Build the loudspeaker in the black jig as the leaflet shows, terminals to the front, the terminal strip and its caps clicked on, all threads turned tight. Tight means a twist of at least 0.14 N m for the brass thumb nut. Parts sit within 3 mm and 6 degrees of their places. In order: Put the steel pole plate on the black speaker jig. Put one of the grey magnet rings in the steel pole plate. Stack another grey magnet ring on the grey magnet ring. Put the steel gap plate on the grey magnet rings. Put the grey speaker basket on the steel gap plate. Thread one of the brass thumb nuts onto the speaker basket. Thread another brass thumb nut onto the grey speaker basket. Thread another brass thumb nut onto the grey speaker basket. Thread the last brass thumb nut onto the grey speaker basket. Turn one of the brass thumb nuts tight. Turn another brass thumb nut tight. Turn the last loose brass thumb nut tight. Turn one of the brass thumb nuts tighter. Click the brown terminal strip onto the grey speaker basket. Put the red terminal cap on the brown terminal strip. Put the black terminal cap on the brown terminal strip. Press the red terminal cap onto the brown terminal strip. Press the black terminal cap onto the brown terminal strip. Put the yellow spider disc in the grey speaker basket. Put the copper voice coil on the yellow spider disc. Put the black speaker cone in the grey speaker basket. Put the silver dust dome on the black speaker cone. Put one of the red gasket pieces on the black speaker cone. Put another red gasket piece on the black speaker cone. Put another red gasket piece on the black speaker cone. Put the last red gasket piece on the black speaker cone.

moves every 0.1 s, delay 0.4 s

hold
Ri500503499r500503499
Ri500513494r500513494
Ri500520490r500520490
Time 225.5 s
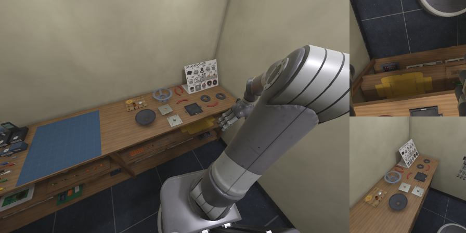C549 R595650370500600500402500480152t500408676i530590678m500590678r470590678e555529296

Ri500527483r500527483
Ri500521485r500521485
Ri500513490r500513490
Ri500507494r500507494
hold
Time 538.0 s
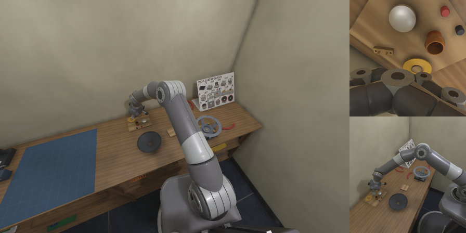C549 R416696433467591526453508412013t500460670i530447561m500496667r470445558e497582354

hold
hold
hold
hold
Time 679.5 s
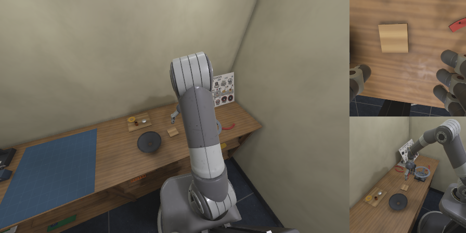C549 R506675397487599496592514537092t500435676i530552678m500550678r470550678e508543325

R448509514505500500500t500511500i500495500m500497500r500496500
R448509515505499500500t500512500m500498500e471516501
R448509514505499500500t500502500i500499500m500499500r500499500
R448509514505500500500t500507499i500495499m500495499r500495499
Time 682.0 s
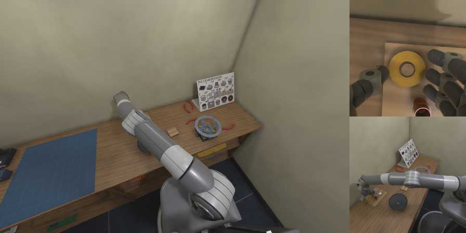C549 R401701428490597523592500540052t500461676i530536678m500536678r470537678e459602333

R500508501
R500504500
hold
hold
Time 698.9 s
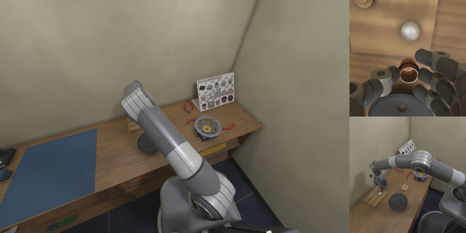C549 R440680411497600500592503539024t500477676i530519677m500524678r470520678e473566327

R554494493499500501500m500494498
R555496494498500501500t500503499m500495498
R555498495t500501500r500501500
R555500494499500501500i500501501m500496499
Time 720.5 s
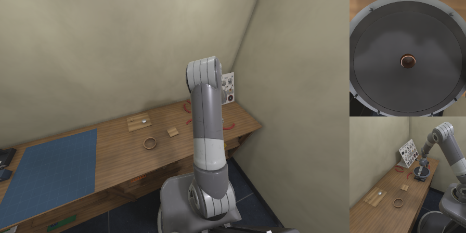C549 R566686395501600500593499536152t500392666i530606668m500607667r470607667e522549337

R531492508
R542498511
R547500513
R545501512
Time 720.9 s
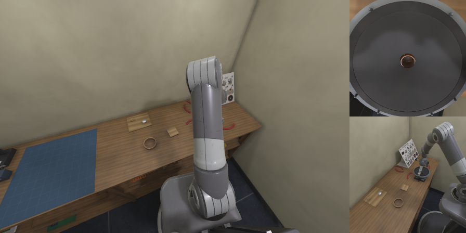C549 R569684395501600500593499536152t500391665i530607667m500608667r470607667e524549337

R533509508
R520517504
R509520502
R503519500
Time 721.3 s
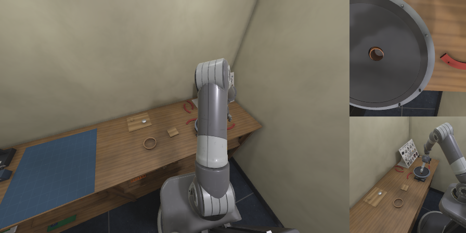C549 R586683400500600499593500537152t500391665i530607667m500608667r470607667e534555343

R501516499
R501512498
R501507498
R501503498
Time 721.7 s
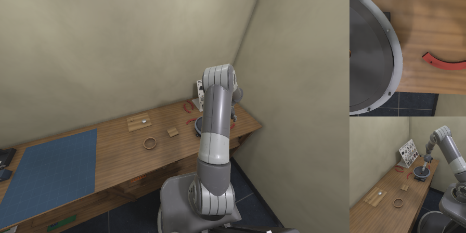C549 R594690402500600499593500537152t500391665i530607667m500608667r470607667e539561347

R501501498
R502501498
hold
hold
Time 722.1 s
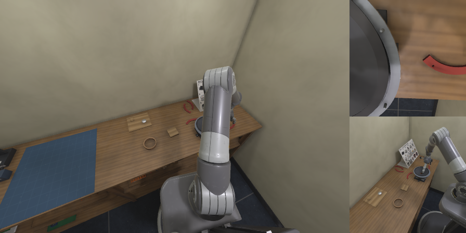C549 R595695401501600500593500536152t500391665i530607667m500608667r470607667e540562349

hold
R499488500
R500475500
R500465499
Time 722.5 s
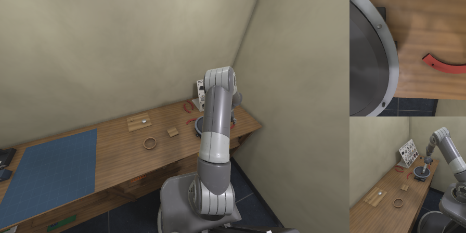C549 R596695400501600500593500536152t500390665i530607667m500608667r470607667e541562349

R500463499
R500467500
R500476500
R501487500
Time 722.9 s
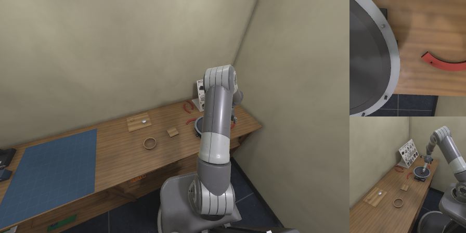C549 R595688400501600500593499536152t500390665i530607667m500608667r470607667e539557345

hold
hold
hold
Rt500501501m500499501r500500501
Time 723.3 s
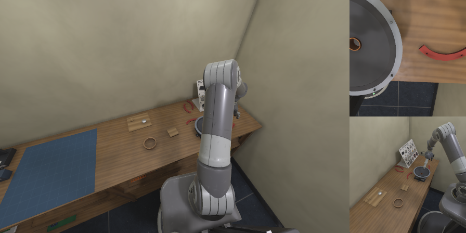C549 R596675400501600500593499536152t500390665i530607667m500608667r470607667e538552340

Rt500522513i500488508m500487508r500488508
Rt500564524i500456520m500456520r500456520
Rt500602517i500429522m500430522r500429522
Rt500625489i500421513m500426514r500426514
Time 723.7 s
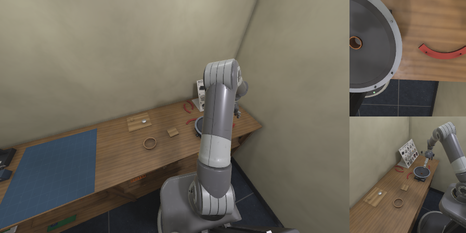C549 R596675400501600500593499536152t500391666i530607667m500607667r470607667e538552341

Rt500605470i500443503
Ri500471499m500475500r500476500
Rt500526485i500493499m500489499r500486498
Rt500514490i500469487m500449486r500459485
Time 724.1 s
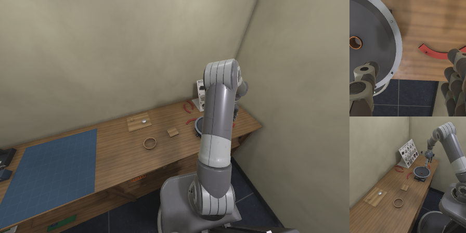C549 R596675400501600500593500536040t500481688i530543691m500545691r470544691e538552341

Rt500505491i500423423m500399421r500417416
Rt500492492i500448359m500420355r500450353
Rt500490486i500508359m500466337r500514358
Rt500496486i500544415m500474339r500549417
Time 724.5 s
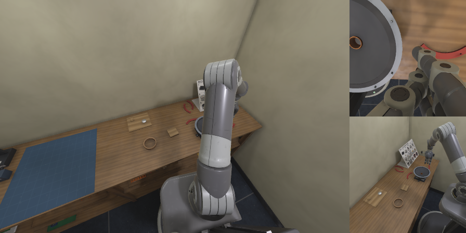C549 R596675400501600500593499536000t500518677i530494682m500532691r470493682e538552340

Rt500502491m500484342
Rt500505494
Rt500509493m500496347
Rt500499499i500539471m500473360r500542471
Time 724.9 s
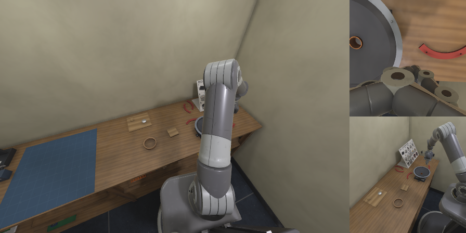C549 R596675400501600500593500536000t500489672i530451556m500501682r470450553e538552340

Rt500479501m500452411
Rt500478502m500477476
Rt500477502m500510502
Rt500480502m500510502
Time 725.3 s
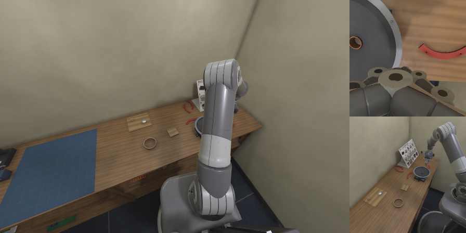C549 R596675400501600500593499536000t500480669i530451556m500493678r470450553e538552341

Rt500486501m500511504
Rm500509501
Rt500495501m500511502
Rt500497501m500512504
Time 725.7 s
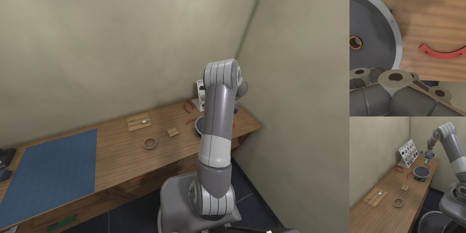C549 R596675400501600500593499536012t500453670i530451556m500489671r470450553e538552341

Rm500509502
Rt500500501m500504501
hold
hold
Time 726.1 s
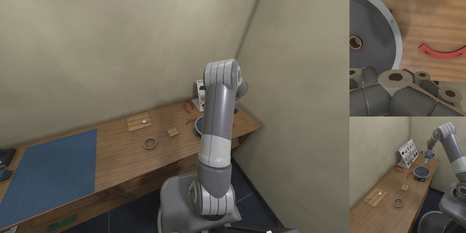C549 R596675400501600500593499536033t500444672i530451556m500500672r470450553e538552341

R486502502
R470503505
R456504507
R450506508500499500500
R447507508
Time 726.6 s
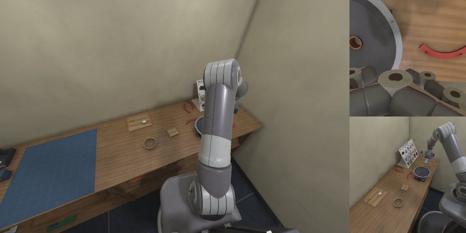C549 R595675400501600500593499536037t500443672i530451556m500504673r470450553e536552340

R447506508
R446506508e469501497
R447506508
R446507508
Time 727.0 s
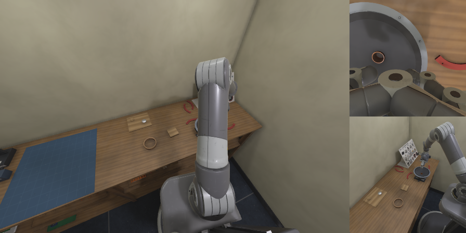C549 R573678404500600500593500537037t500443672i530451556m500504673r470450553e526550339

R447506508500499500500
R447506508
R446506509
R446507509
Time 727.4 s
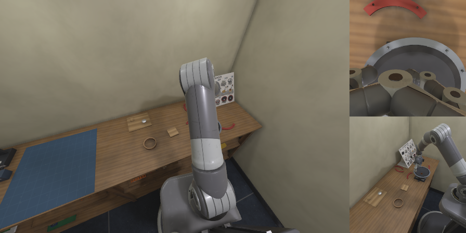C549 R552680407501600500593499537037t500443672i530451556m500504673r470450553e513551338

R446506508
R447506508
R447506508501499500500
R447507508
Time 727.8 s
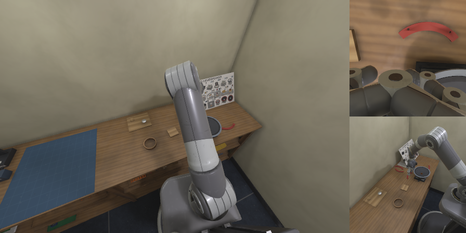C549 R525684412501600500593499538037t500443672i530451556m500504673r470450553e502554336

R446506508
R447506508
R447506508
R447506508500499500500
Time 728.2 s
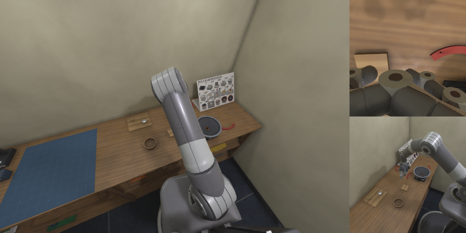C549 R502686415501600500592499538037t500443672i530451556m500504673r470450553e491559335

R447506509
R447507509
R447507508
R447506508
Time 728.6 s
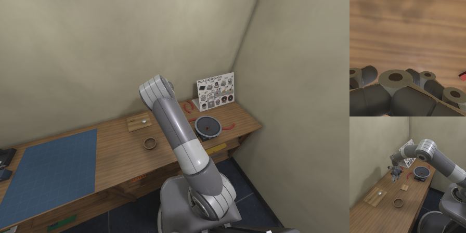C549 R481689418501600500592499539037t500443672i530451556m500504673r470450553e481567335

R447507508
R448510508501499500500
R453515507
R470520505
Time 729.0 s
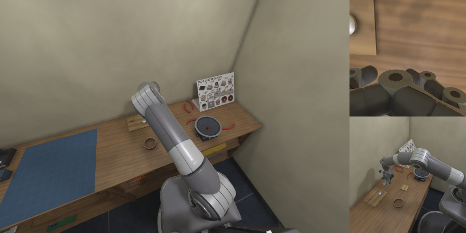C549 R458692422502600500592498539037t500443672i530451556m500504673r470450553e473579336

R488522503
R498513502
R500504501
hold
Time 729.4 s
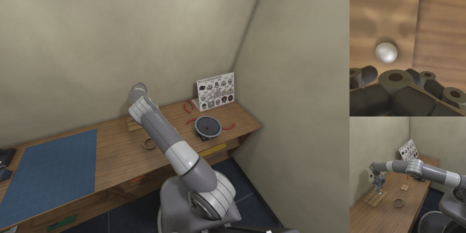C549 R436697425503600500592497540037t500443672i530451556m500504673r470450553e468594339

hold
R502505500t500498499
R503511500501500499500
R502511500
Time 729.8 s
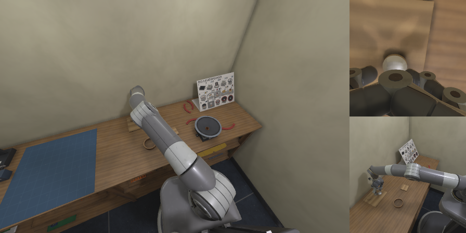C549 R434702426502600501592498540037t500443672i530451556m500504673r470450553e467597340

R500507500
R500504500t500501500
R499503499
hold
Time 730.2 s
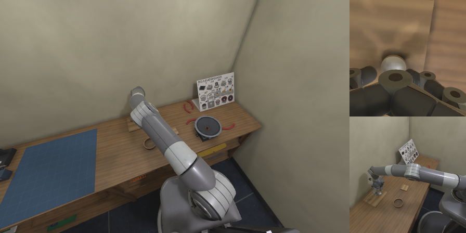C549 R435705426503600501592497540038t500442672i530451556m500504673r470450553e467598340

hold
hold
Rt500499500
Rt500506501
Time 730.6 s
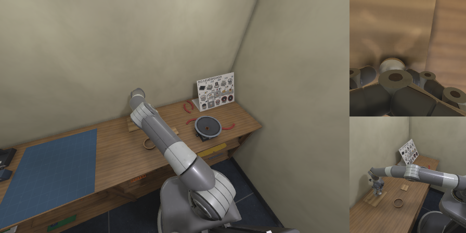C549 R435707426503600502592497540038t500442672i530451556m500504673r470450553e467599340

hold
hold
Rt500506500
Rt500506500
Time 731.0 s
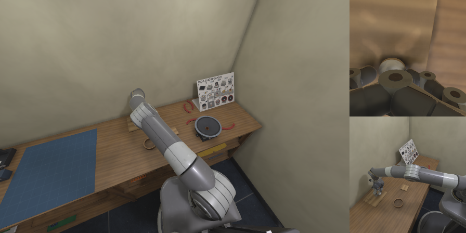C549 R435707426503600502592497540037t500443672i530451556m500504673r470450553e467599340

Rt500506500
Rt500506500m500500501
Rt500506500
Rt500506500m500498500
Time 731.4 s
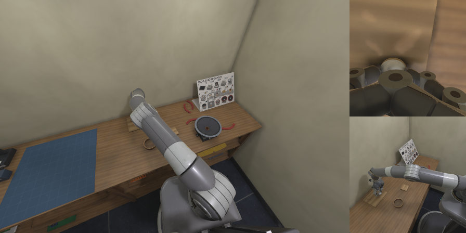C549 R435706426503600502592497540031t500450672i530451556m500504674r470450553e467599340

Rm500497499
hold
hold
hold
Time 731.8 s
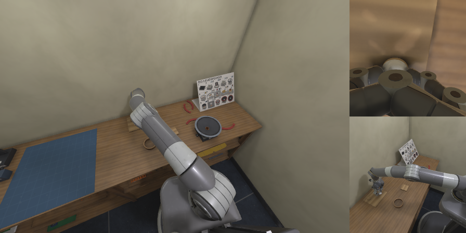C549 R435706426503600502592497540027t500454673i530451556m500505675r470450553e467599340

R501501500
R501500500
hold
R500500500
R500499500
hold
R500498500
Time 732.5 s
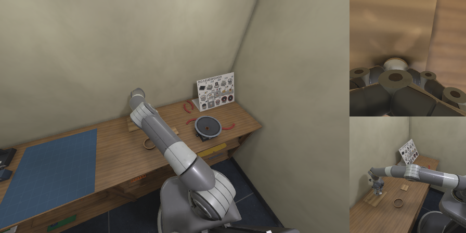C549 R435706426503600502592497540026t500455673i530451556m500505675r470450553e467599340

R500498500m500500499
R500497500t500503500
Rt500503500
Rt500503500
hold
